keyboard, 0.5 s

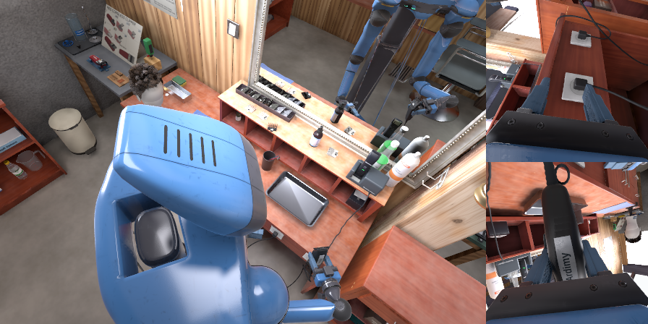R 397 1131 298, -13 33 94, -99 0 -14, 52. L 193 1407 477, 99 -2 -13, 2 100 0, 60. Base. Camera 2095, 6 83 56, 100 -7 0

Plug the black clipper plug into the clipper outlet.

R> x10 B -22 39 2.0
